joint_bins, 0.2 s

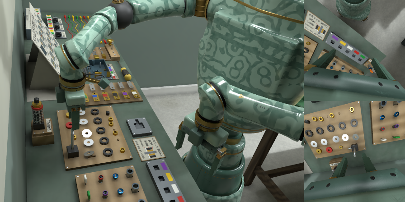R joints 83 28 -85 61 113 -101 86, 589 -231 144, -1 0 -100, 38 93 0, 45. L joints 85 29 -96 109 109 -99 111, 407 91 146, 0 0 -100, 1 100 0, 110. Torso joints 379. Base. Camera 935 341 688, -64 -53 -56, -71 69 15

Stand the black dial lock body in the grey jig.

126 124 129 119 125 131 122 103 128 128 128 128 128 128 128 255 128 128 128 128
